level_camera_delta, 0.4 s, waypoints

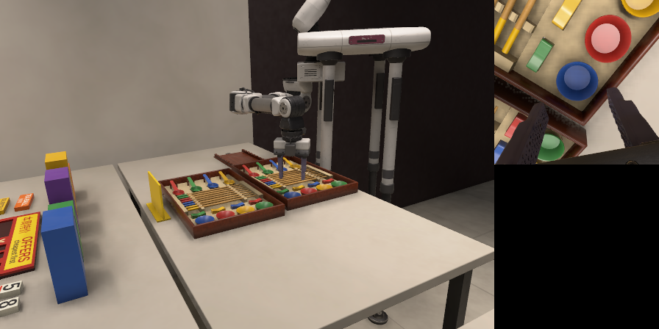R 132 392 1124, 0 100 0, 96 1 -27, 61. Base. Camera 492, -1 30 95, 100 4 0

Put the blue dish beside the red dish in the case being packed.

R500400510500499500519 B500500500
